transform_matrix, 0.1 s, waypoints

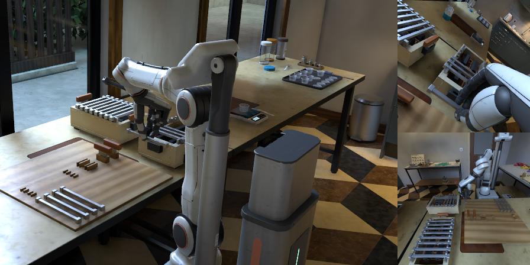R 497 -308 143, -1 1 -100, -2 -100 -1, 5, tips 21 53 176, 33 79 178, 9 79 178, -15 61 79, -31 60 72. Base. Camera -575 1061 867, 49 -79 -38, -83 -55 8
matrix: 1.000 -0.019 -0.009 0.497 -0.019 -1.000 0.011 -0.308 -0.009 -0.011 -1.000 0.143; gripper: 0.005; thumb: 0.021 0.053 0.176; index: 0.033 0.079 0.178; middle: 0.009 0.079 0.178; ring: -0.015 0.061 0.079; little: -0.031 0.060 0.072
base: 0.000 0.000 0.000

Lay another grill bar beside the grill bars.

matrix: 1.000 -0.021 -0.005 0.499 -0.021 -1.000 -0.004 -0.382 -0.004 0.004 -1.000 0.158; gripper: 0.000; thumb: 0.023 0.071 0.170; index: 0.032 0.072 0.175; middle: 0.009 0.072 0.175; little: -0.030 0.059 0.073
